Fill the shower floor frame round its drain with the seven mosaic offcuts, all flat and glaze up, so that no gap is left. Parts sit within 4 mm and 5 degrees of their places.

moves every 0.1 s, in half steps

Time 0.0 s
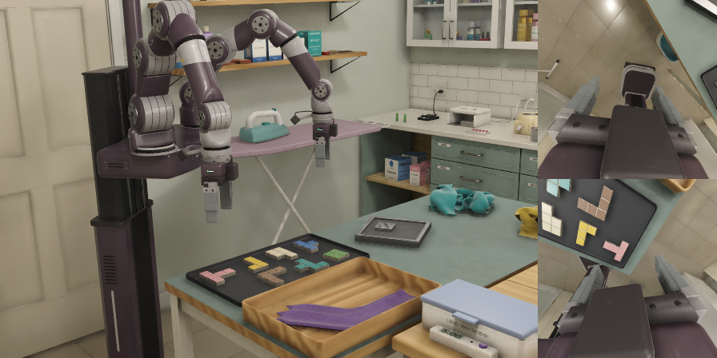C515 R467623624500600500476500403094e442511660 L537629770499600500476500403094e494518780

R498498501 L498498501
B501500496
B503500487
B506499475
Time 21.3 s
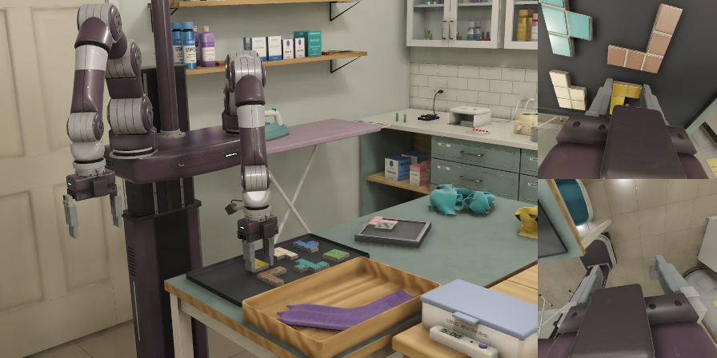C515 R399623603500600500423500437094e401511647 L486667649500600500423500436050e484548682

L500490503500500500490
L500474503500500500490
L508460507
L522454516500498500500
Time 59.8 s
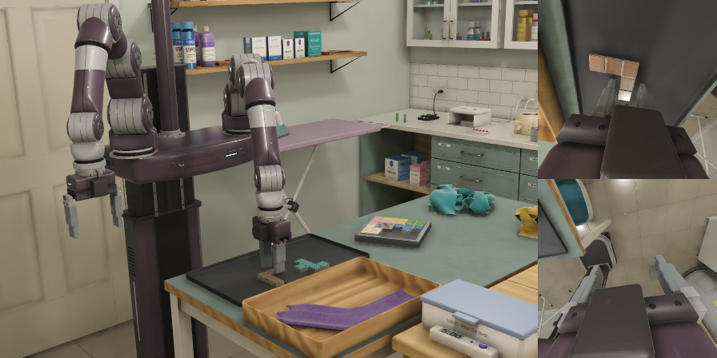C515 R399623603500600500423500437094e401511647 L495666640500600500437500578039e489552681

L500512503
hold
hold
hold
L501498502500500500461
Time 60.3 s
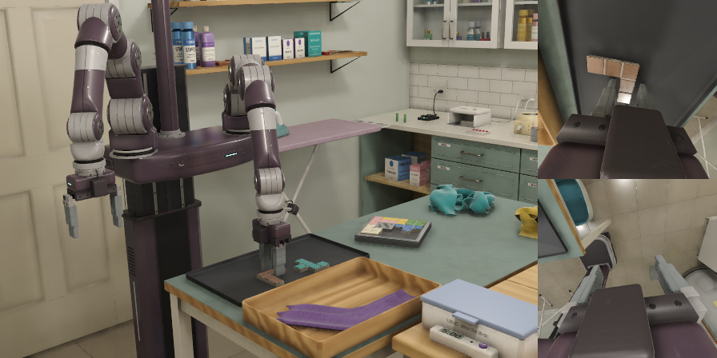C515 R399623603500600500423500437094e401511647 L495667640500600500437500578039e489553681

hold
hold
L500500503
L500490503
L500474503
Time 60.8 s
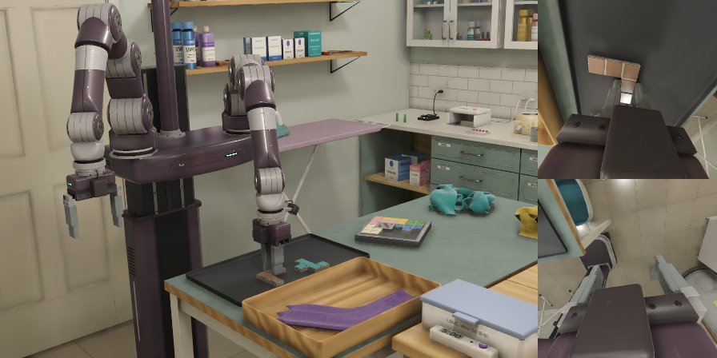C515 R399623603500600500423500437094e401511647 L495666640500600500437500578024e489553681

L508460507500496500500
L521456515500488500500
L538460524500474500500
L559468533500460500500
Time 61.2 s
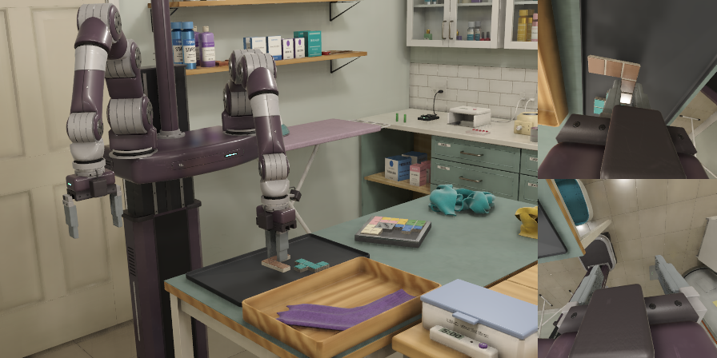C515 R399623603500600500423500437094e401511647 L499658642500600500429500571024e491545684

L579480543500450500500
L594490553500440500500
L600498558500434500500
L604498560502432499500
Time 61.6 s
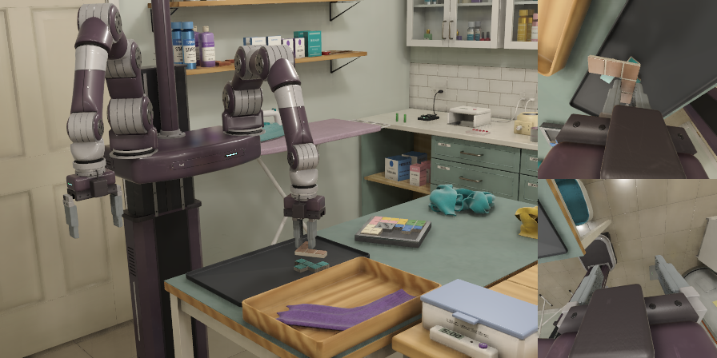C515 R399623603500600500423500437094e401511647 L519655653499600499406500533024e504541690

L603498558502434499500
L603498556500432500500
L604500557500432500500
L606500559502432499500
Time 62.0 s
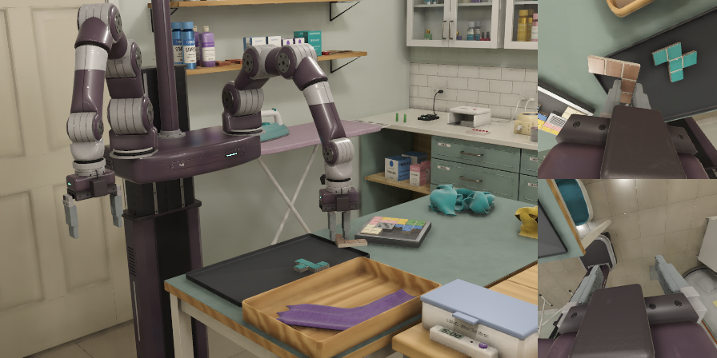C515 R399623603500600500423500437094e401511647 L541655665499600499402499482024e518541698

L603498558502432499500
L604498560500432497500
L606498559500432497500
L603500558500432500500
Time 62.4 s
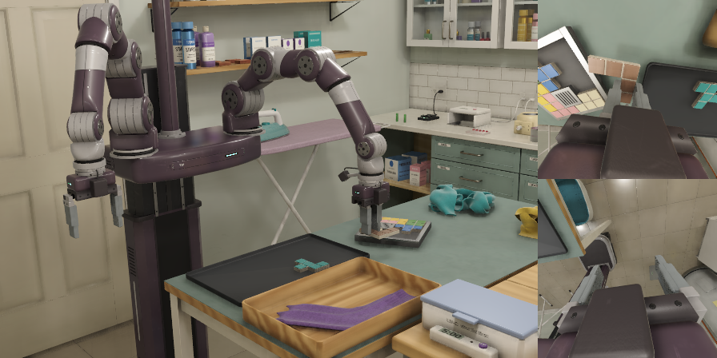C515 R399623603500600500423500437094e401511647 L564655677499600500423499436024e530545707

L595504554499438498500
L579512546500448497500
L559518533500462497500
L538518522500474497500
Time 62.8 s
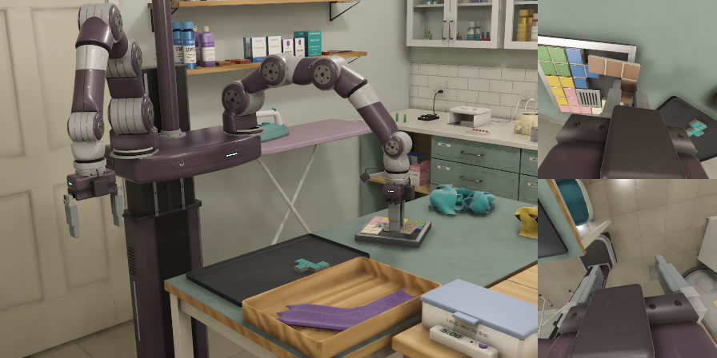C515 R399623603500600500423500437094e401511647 L581658686499600500454499411024e540552713

L518512511500486497500
L506504505
L501500502500500500500
L498498501
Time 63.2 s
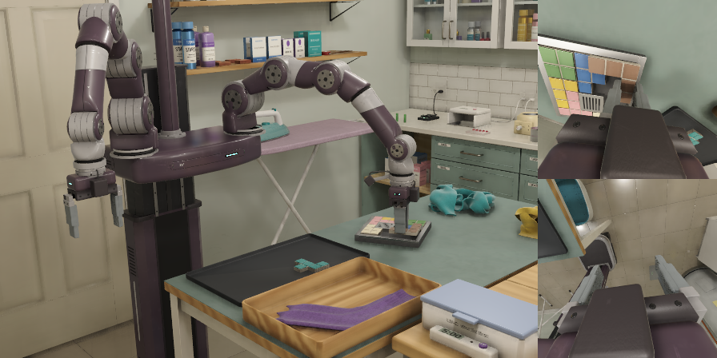C515 R399623603500600500423500437094e401511647 L584660687500600500459500409024e541555714

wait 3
L498498501
hold
hold
L498500501
L497504502
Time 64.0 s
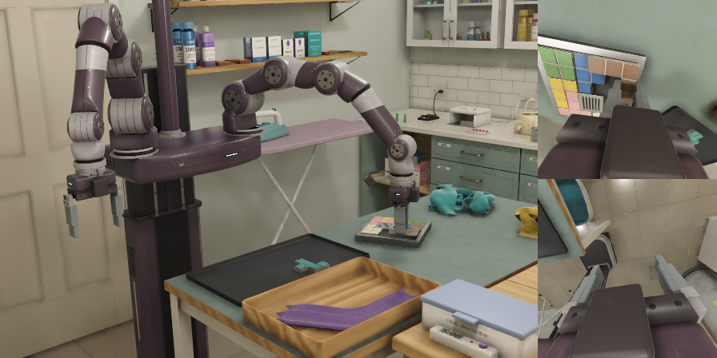C515 R399623603500600500423500437094e401511647 L584660687500600500459500409024e541555714

L498506504
L500506503
L500504503
L498504504
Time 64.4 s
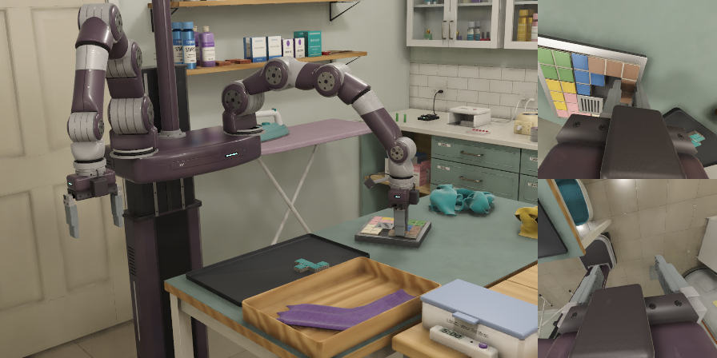C515 R399623603500600500423500437094e401511647 L584662687500600500459500409024e541556714

L498504507
L498504504
L498504501
L498506501
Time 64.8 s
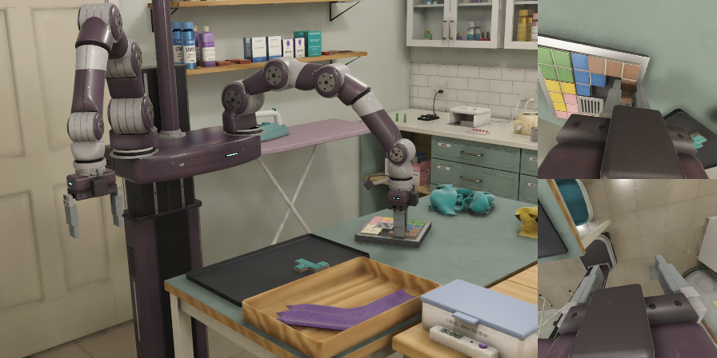C515 R399623603500600500423500437094e401511647 L584663688500600500459500409024e541557714

L498508501
L500496500
hold
hold
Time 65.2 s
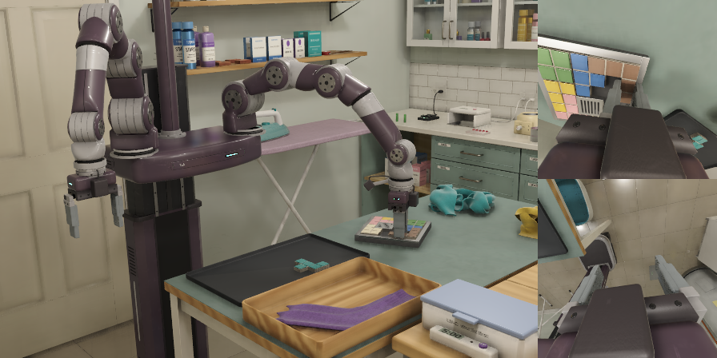C515 R399623603500600500423500437094e401511647 L584663688500600500459500409024e541557714

hold
hold
hold
L498496501
L498492501
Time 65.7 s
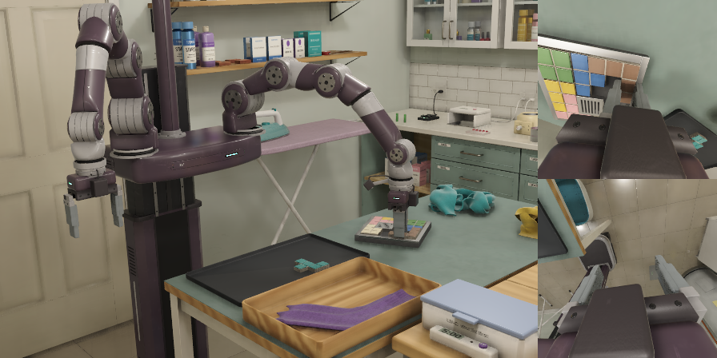C515 R399623603500600500423500437094e401511647 L584663688500600500459500409024e541557714

L500490503
L500496503
L498502501
L498506501
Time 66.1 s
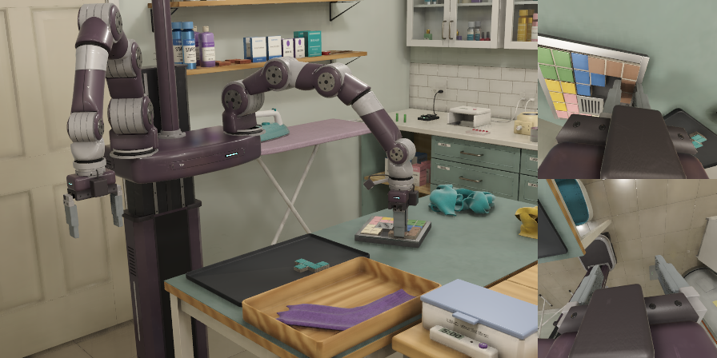C515 R399623603500600500423500437094e401511647 L584663688500600500459500409024e541556714

L498506501
L498498501
hold
hold
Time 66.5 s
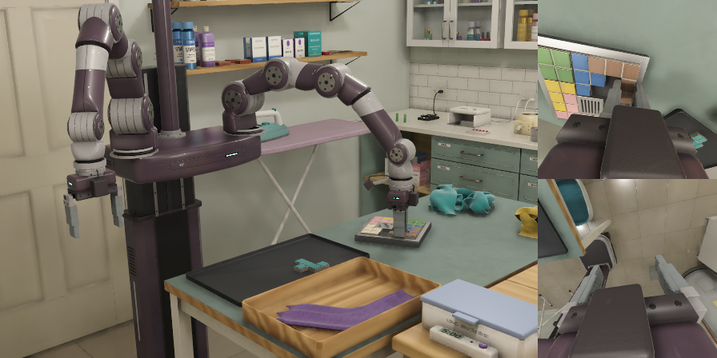C515 R399623603500600500423500437094e401511647 L584663688500600500459500409024e541556714

hold
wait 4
L498500501
L498502501
L498502501
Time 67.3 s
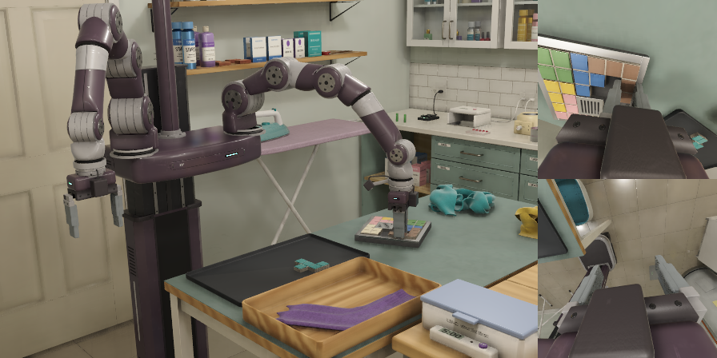C515 R399623603500600500423500437094e401511647 L584663688500600500459500409024e541557714

L498502501
hold
L498500501
L500500503
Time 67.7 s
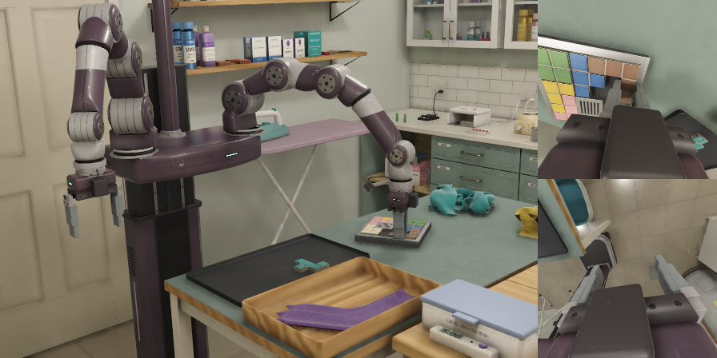C515 R399623603500600500423500437094e401511647 L583664688500600500459500409024e541557714

L501502502
L500502500
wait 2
L500502503
hold
L500500500
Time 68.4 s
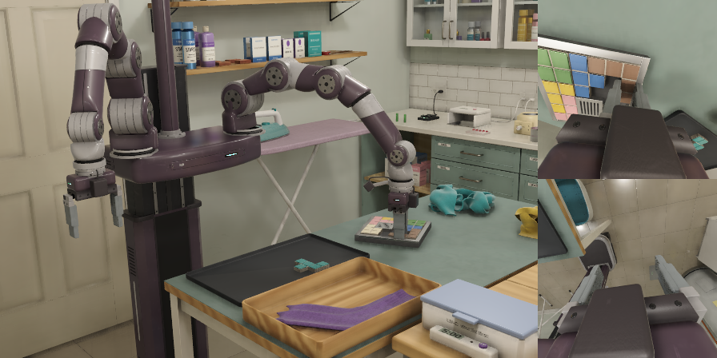C515 R399623603500600500423500437094e401511647 L584664688500600500459500409024e542558714

hold
L498502501
hold
L497500502
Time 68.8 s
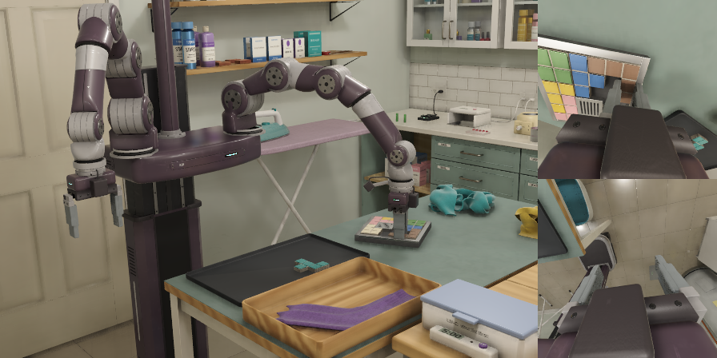C515 R399623603500600500423500437094e401511647 L584664688500600500459500409024e542558714

hold
L496502505
L499502506
hold
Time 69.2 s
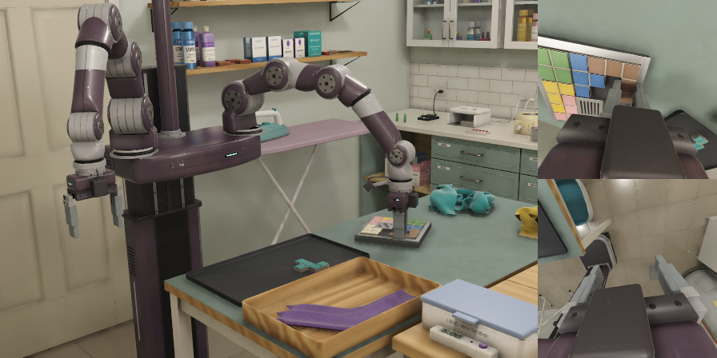C515 R399623603500600500423500437094e401511647 L584664688500600500459500409024e542557714

L501500504
L502500503
L504502502
L503502498
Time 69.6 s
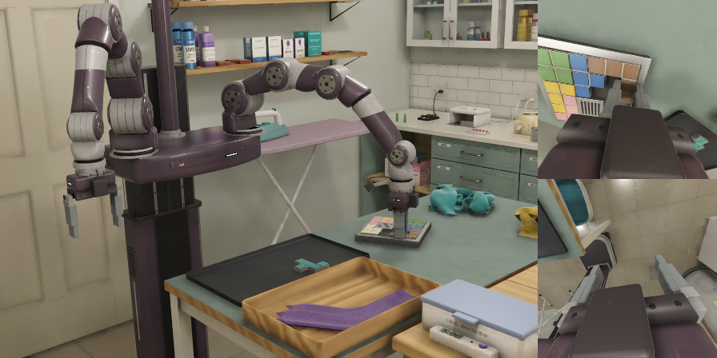C515 R399623603500600500423500437094e401511647 L584664688500600500459500409024e542558714

L502500496
hold
L502500493
L501500494
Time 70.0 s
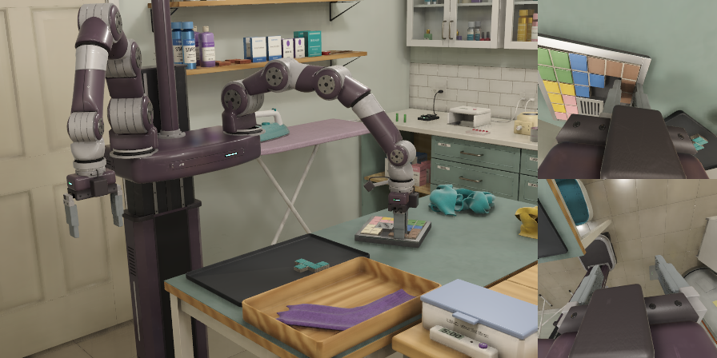C515 R399623603500600500423500437094e401511646 L584664688500600500459500409024e542558714

L500500497497498500500
L500500500
L498500501
L498500504499500498500
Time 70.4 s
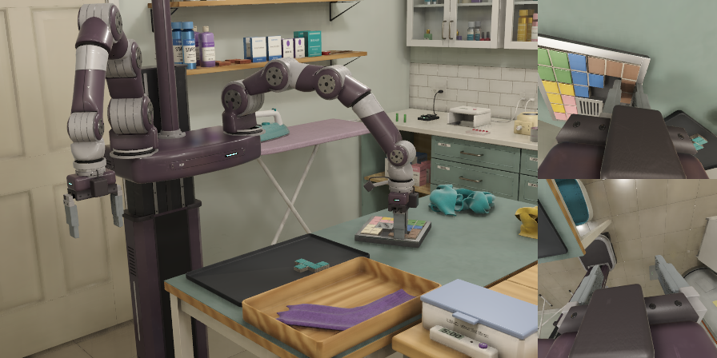C515 R399623603500600500423500437094e401511646 L584664688500600500460500409024e542558714

L498500504499502498500
L498500504500506500500
hold
hold
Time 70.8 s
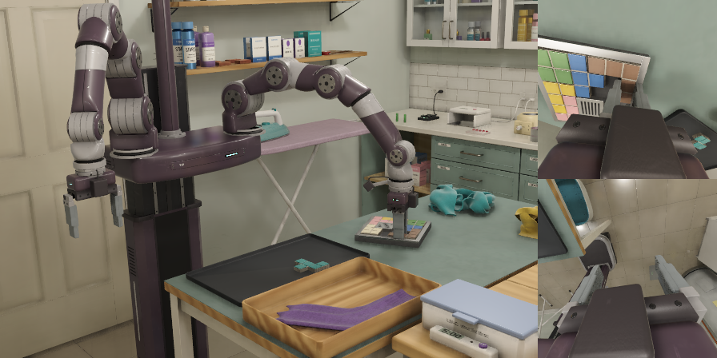C515 R399623603500600500423500437094e401511647 L583664688500600500457500410024e542557714

L498502501
hold
L496500501
hold
L494502502
L491502502
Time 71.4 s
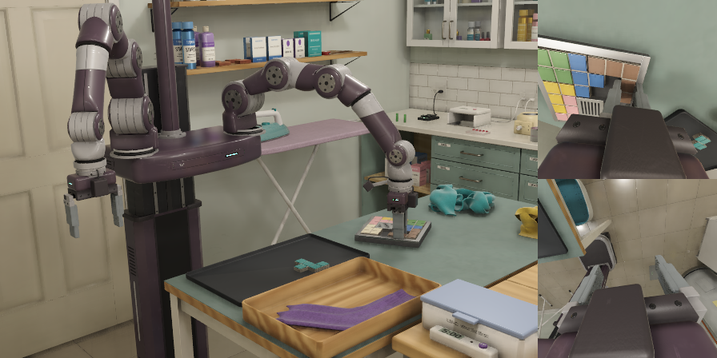C515 R399623603500600500423500437094e401511647 L583664688500600500458500409024e541557714

L491502504
L491500504498500501500
L494502505
L499500506
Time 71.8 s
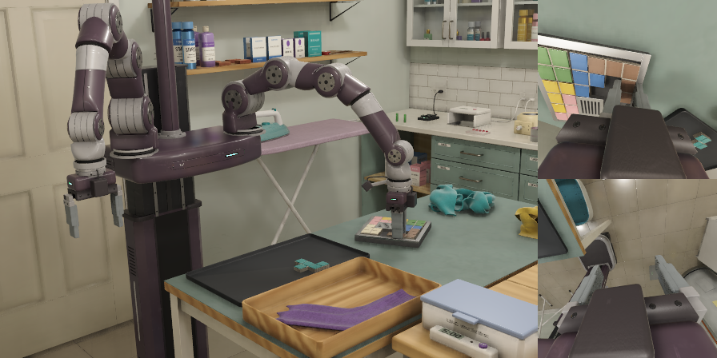C515 R399623603500600500423500437094e401511647 L583664689500600500457500410024e541556714

L503498508
L505496506
L502494503
L501496502
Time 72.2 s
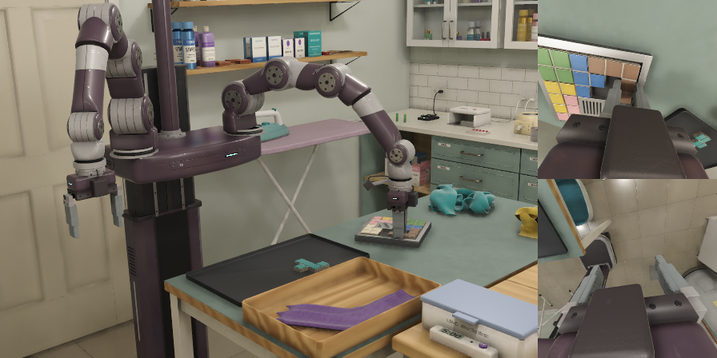C515 R399623603500600500423500437094e401511647 L583663689500600499458499409024e542557715

L501498502
L501500502
L501502502
L500502503
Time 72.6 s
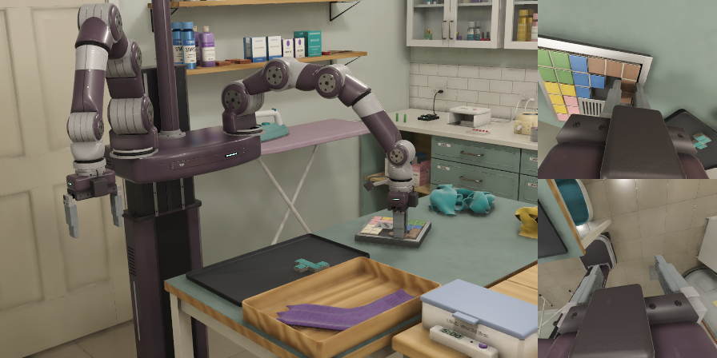C515 R399623603500600500423500437094e401511647 L584664689500600500458500409024e542557715

L500502503
L501502502
L502502499
hold
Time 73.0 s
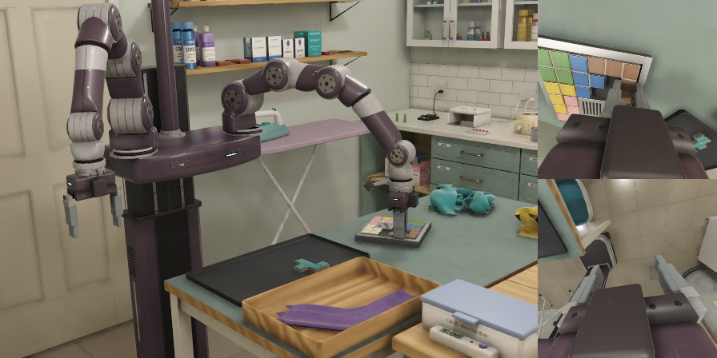C515 R399623603500600500423500437094e401511647 L584664689500600500458500409024e542558715

L502502496
hold
L501500494
L500500493
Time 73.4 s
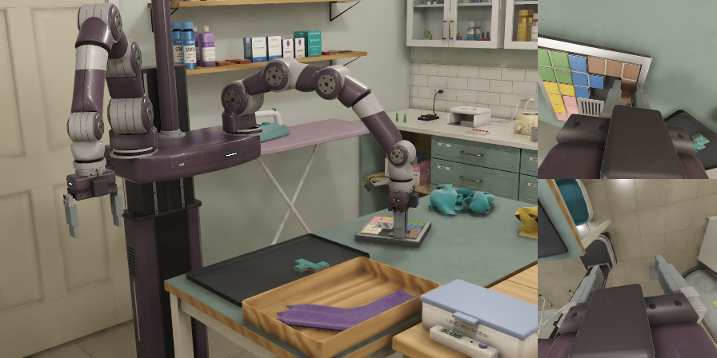C515 R399623603500600500423500437094e401511646 L584664689500600500459500409024e542558714

L500500493
L499500496499500498500
L500500500499494498500
L498500501499490498500
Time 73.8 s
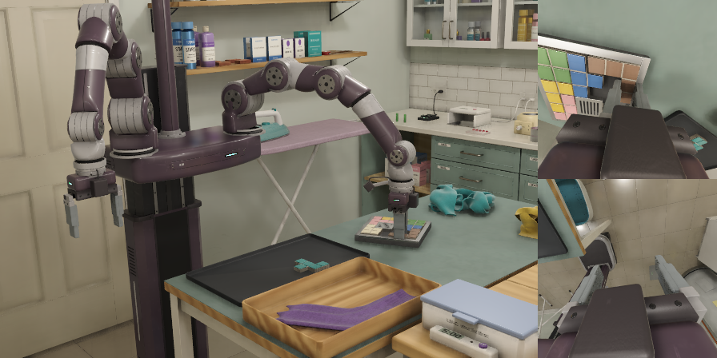C515 R399623603500600500423500437094e401511646 L584664688500600500461500408024e542558714

L497500502499490498500
L497500502498496501500
L498502504498500501500
L498500504500504500500
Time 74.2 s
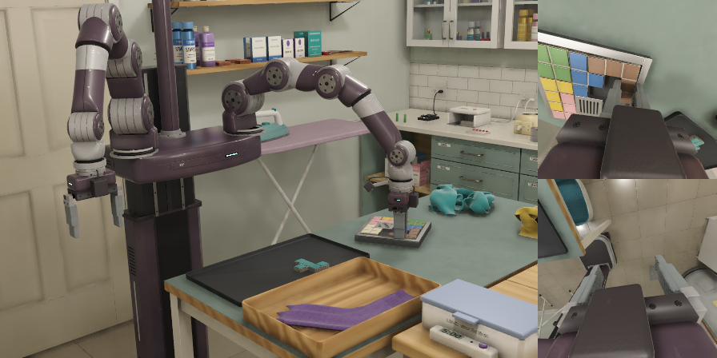C515 R399623603500600500423500437094e401511647 L584664688500600500462500407024e542557714

L498500504500508500500
hold
L500502503
L498502501
L497500500
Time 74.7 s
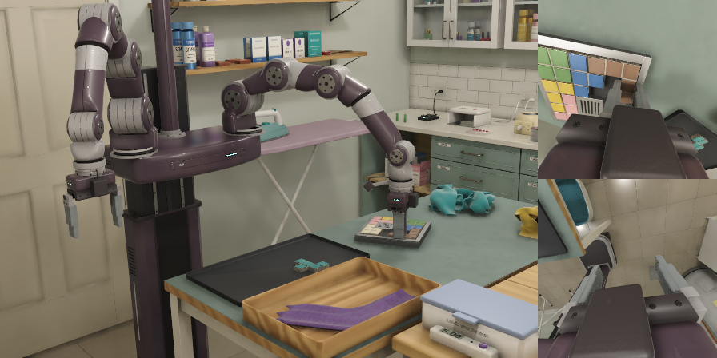C515 R399623603500600500423500437094e401511647 L583664689500600500460500408024e542557714

hold
L494502499
L494502502
L494500502
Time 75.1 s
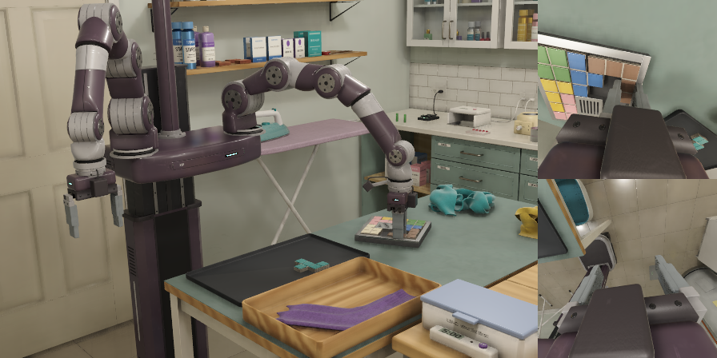C515 R399623603500600500423500437094e401511647 L583664688500600500459500409024e541557714

L494500505
L494502505
L493502508
L492502509
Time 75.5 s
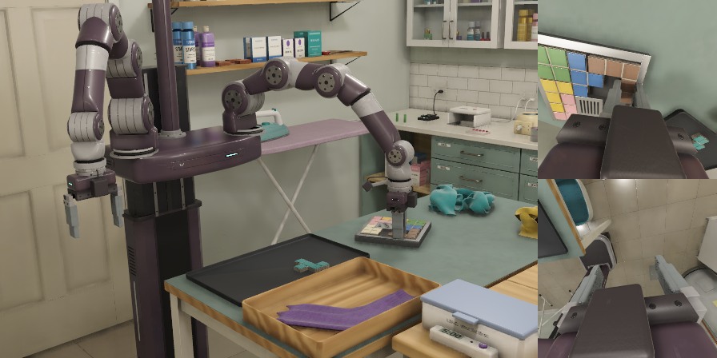C515 R399623603500600500423500437094e401511647 L583664688500600500459500409024e541557714

L490502510
L492502509
L495502506501500502500
L498500504500502500500
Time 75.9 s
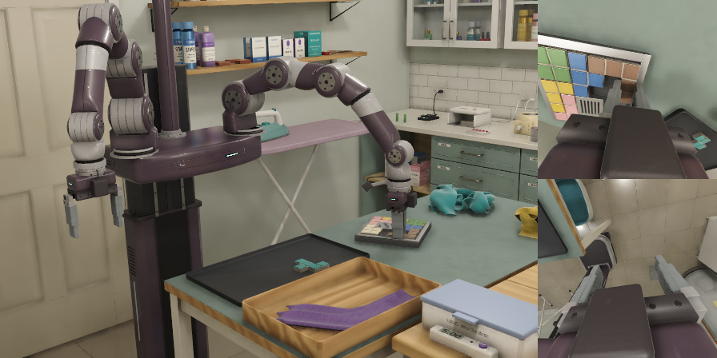C515 R399623603500600500423500437094e401511647 L583664689500600500458500409024e541556714

L500498503500504500500
L502496499500506500500
L503496498500506500500
L502498499
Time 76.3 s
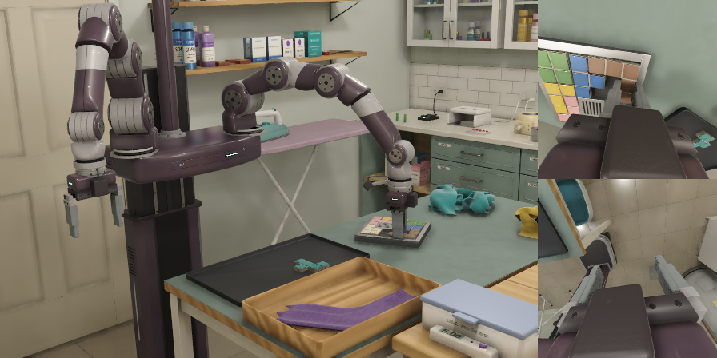C515 R399623603500600500423500437094e401511647 L583664689500600500455500411024e541557714

L499500498
L499502498500500500500
L499502498498496501500
L500500500497494500500
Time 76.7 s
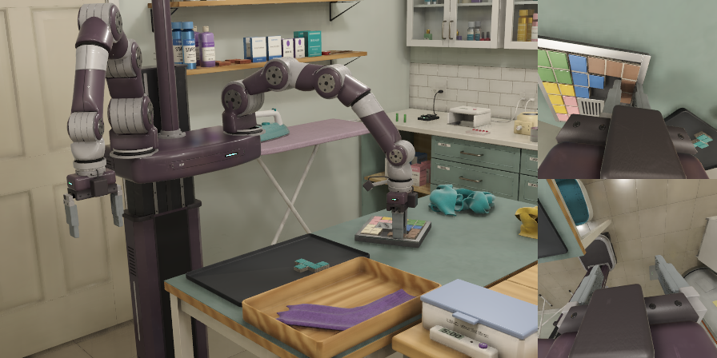C515 R399623603500600500423500437094e401511647 L583664689500600500457500410024e541557714

L498500501499494498500
hold
L497502500
hold
L498500501
L500500503
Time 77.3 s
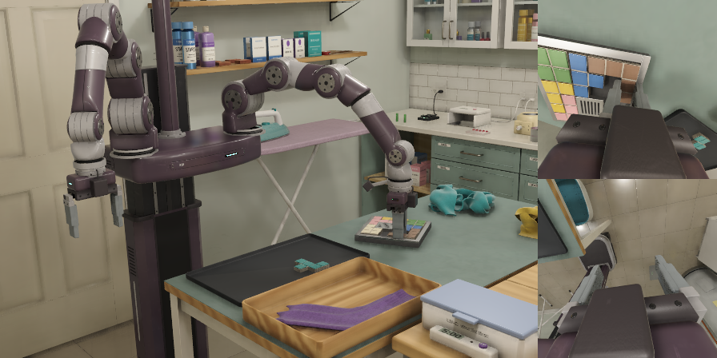C515 R399623603500600500423500437094e401511647 L583664688500600500458500409024e541557714

L503502498
L504502495
L501500494
L499500498
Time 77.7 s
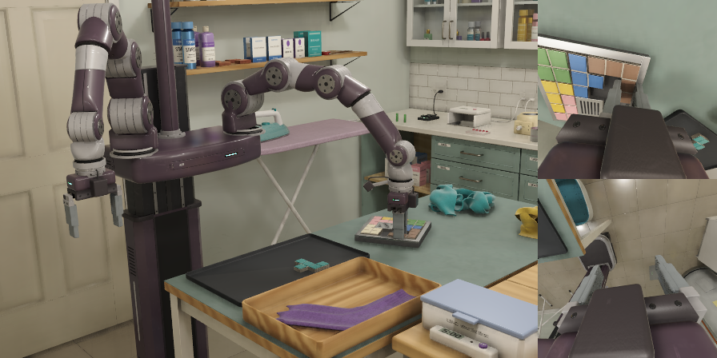C515 R399623603500600500423500437094e401511647 L583664688500600500459500409024e541558714

L499500498
L499498498
L500496500499498498500
L500492500
